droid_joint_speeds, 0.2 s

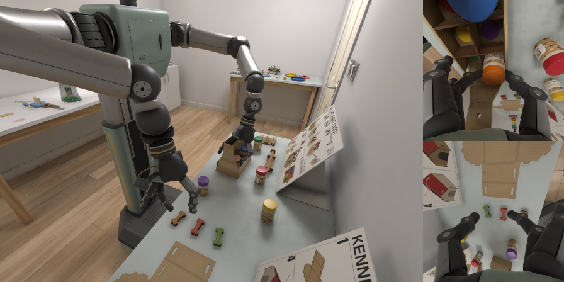R joints 103 67 -119 114 -63 -21 -52, 523 -396 171, 32 -12 -94, -95 -10 -31, 52, tips 0 -36 145, 23 103 129, 0 34 146, -23 103 129. L joints 83 15 -109 76 -55 12 -45, 545 -8 84, -10 -31 -94, 95 -30 0, 38, tips 0 29 145, 23 -77 145, 0 -26 146, -23 -78 145. Torso joints 823. Base. Camera 732 -660 566, -37 78 -51, 90 44 2

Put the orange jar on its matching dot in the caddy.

[0.00, 0.00, 0.00, 0.01, 0.00, 0.00, 0.01, 0.59, 0.000, 0.000, 0.000, 0.000, 0.000, 0.000, 0.000, 0.000, 0.000, 0.000, 0.000, 0.000, -0.06, -0.01, -0.02, -0.05, 0.04, -0.02, -0.04, 0.82, 0.000, 0.000, 0.000, 0.000, 0.000, 0.000, 0.000, 0.000, 0.000, 0.000, 0.000, 0.000, 0.000, 0.000, 0.000, 0.00]
